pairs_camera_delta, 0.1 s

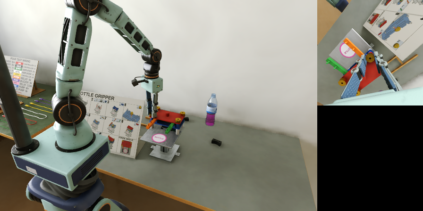R -33 31 1046, -1 89 46, -60 -37 70, 25. Base. Camera 743, 0 -89 -46

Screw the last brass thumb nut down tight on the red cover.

position x=+0 y=+0 z=+0 rotation rx=-0.2 ry=+25.5 rz=+13.7 grip=-10 | base forward=+0 left=+0 turn_left=+0.0
